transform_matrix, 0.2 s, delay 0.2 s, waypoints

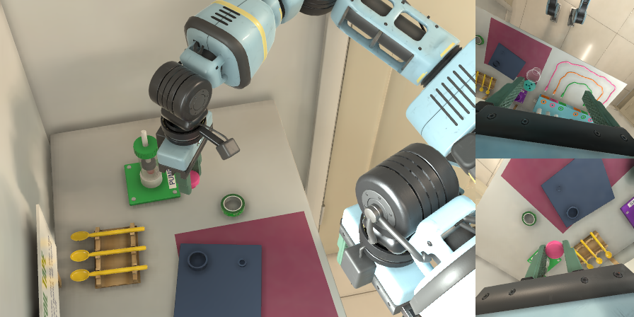R 514 -415 159, 0 2 -100, 72 70 1, 30. L 432 -17 367, 0 0 -100, 0 100 0, 110. Base. Camera 724 257 1087, -25 -57 -78, -91 41 -1
right matrix: -0.698 0.716 0.000 0.514 0.716 0.698 0.015 -0.415 0.011 0.010 -1.000 0.159; gripper: 0.030
left matrix: -1.000 -0.002 0.000 0.432 -0.002 1.000 -0.001 -0.017 0.000 -0.001 -1.000 0.367; gripper: 0.110
base: 0.000 0.000 0.000

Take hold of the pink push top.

right matrix: -0.694 0.720 0.004 0.547 0.720 0.694 0.014 -0.540 0.007 0.013 -1.000 0.182; gripper: 0.021
left matrix: -1.000 -0.001 0.000 0.432 -0.001 1.000 -0.001 -0.017 0.000 -0.001 -1.000 0.367
base: 0.001 -0.001 0.001
